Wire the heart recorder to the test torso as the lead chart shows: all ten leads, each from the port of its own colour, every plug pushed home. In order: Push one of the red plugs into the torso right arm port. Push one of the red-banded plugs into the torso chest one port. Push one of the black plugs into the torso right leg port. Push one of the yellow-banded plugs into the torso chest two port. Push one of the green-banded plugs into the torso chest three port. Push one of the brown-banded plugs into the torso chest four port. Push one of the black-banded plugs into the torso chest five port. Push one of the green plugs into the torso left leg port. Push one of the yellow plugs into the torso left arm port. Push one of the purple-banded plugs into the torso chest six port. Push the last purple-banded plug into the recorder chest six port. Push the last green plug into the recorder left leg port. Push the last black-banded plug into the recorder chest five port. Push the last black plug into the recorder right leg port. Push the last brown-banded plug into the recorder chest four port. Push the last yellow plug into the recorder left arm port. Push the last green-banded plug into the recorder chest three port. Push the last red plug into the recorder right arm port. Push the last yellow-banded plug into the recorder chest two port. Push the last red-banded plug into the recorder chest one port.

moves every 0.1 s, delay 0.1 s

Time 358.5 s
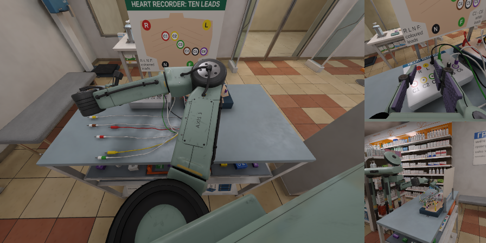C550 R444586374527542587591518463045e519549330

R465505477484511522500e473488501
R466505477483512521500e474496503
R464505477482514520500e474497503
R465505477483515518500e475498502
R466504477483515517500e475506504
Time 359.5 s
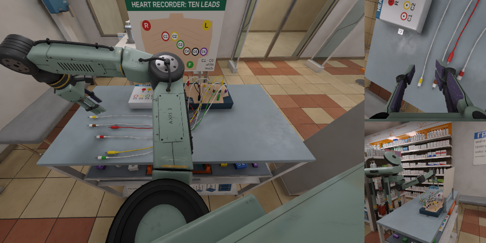C550 R406590348513596526533521408048e489546333

R470507480483516511500e484515503
R477512485487512508500e492511502
R484518490491509506500e498505501
R492518495496505504500e502502501
R498513498
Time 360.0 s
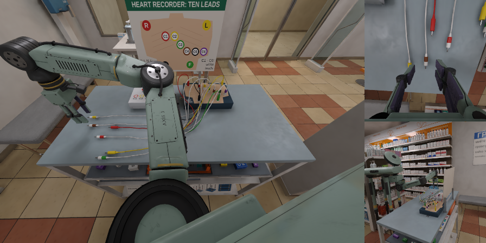C550 R393597340501600501507501400048e481552334

R500506499
hold
R500501501
hold
hold
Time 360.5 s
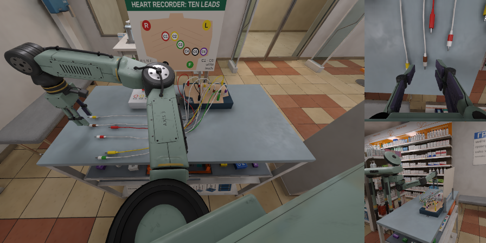C550 R393599340500600501506501400048e482554334

hold
R505507500499500500469
R509514501
R511518502500501500500
R510518501
R507517500500501500500
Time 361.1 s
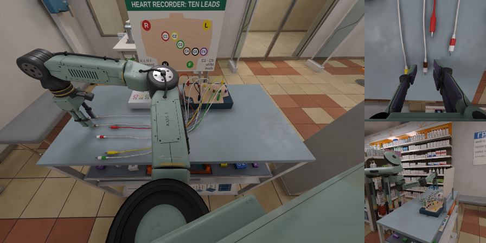C550 R396605340500600500506500400034e486557335

R503514500
R501511500
R500509500500500500483
R500505500e501499500
hold
